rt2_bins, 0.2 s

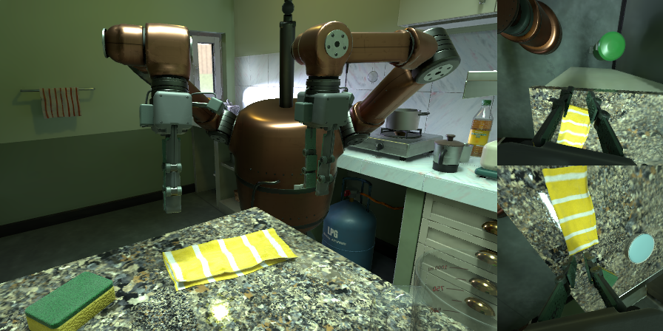R 764 -186 1028, 25 3 -97, 83 50 23, 20. L 629 76 1024, 0 -1 -100, 86 51 -1, 33. Camera 1239 20 1236, -95 -13 -28, -14 99 -1

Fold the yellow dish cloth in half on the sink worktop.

0 124 126 131 128 128 128 219 123 131 131 128 128 128 195
